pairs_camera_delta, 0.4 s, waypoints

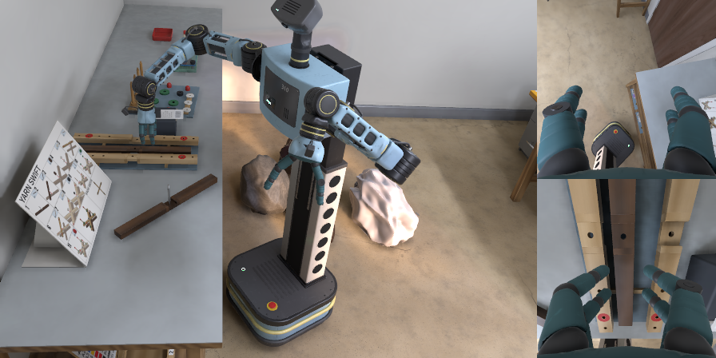R -470 -164 1954, -8 79 61, -8 -62 78, 43, tips 19 -30 131, 19 30 131, -19 30 131, -19 -30 131. L 63 28 1210, -28 94 19, -96 -28 -2, 112, tips 19 66 131, 19 -66 131, -19 -66 131, -19 66 131. Base. Camera 1196, 7 -79 -61

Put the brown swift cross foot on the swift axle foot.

R: position x=-4 y=+34 z=+29 rotation rx=+0.1 ry=-0.3 rz=-0.3 grip=+1 thumb thumb_x=+0 thumb_y=+0 thumb_z=+0 index index_x=+0 index_y=+0 index_z=+0 middle middle_x=+0 middle_y=+0 middle_z=+1 ring ring_x=+0 ring_y=+0 ring_z=+0 | L: position x=+0 y=+0 z=+0 | base forward=+0 left=+0 turn_left=+0.0
